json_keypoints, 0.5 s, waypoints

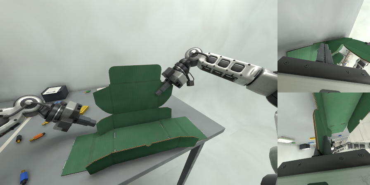R 437 -284 165, 15 68 -72, -98 19 -2, 3. L 489 17 51, -7 -78 -63, -11 -62 78, 0. Base. Head -25 27. Camera 123 -39 357, 81 -38 -45, -42 -91 0
{"right": {"points": [418.5, -365.3, 250.9, 447.9, -285.8, 165.2, 425.6, -281.4, 164.6]}, "left": {"points": [497.0, 110.6, 125.8, 487.6, 11.2, 58.5, 489.9, 23.6, 42.9]}, "base": [0.0, 0.0, 0.000], "head": [-0.436, 0.464]}

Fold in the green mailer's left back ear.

{"right": {"points": [407.2, -361.5, 251.6, 434.1, -283.1, 164.4, 414.5, -279.3, 164.0]}, "left": {"points": [463.8, 91.5, 111.5, 466.1, -11.8, 49.0, 469.1, 3.3, 29.3]}, "base": [-0.3, 0.0, 0.000]}
